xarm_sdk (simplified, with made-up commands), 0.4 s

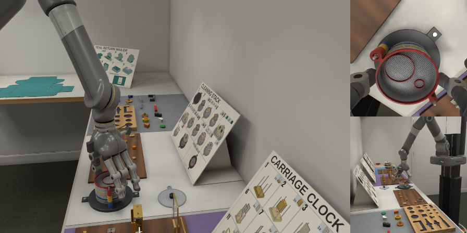R 450 -154 78, 1 -2 -100, 27 -96 2, 90, tips 0 -60 176, 30 94 176, 0 53 178, -30 95 176. Base. Camera 188 -901 613, 52 76 -38, 83 -56 2
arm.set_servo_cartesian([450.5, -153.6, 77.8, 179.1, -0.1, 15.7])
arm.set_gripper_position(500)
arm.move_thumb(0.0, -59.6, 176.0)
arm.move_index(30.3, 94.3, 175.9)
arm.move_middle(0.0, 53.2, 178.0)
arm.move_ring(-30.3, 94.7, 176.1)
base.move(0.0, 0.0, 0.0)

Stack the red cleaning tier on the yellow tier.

arm.set_servo_cartesian([450.7, -153.6, 88.0, 179.1, -0.1, 15.8])
arm.set_gripper_position(538)
arm.move_thumb(0.0, -63.5, 176.0)
arm.move_index(30.3, 96.3, 174.9)
arm.move_middle(0.0, 55.6, 178.0)
arm.move_ring(-30.3, 96.7, 175.1)
base.move(0.1, 0.0, 0.0)
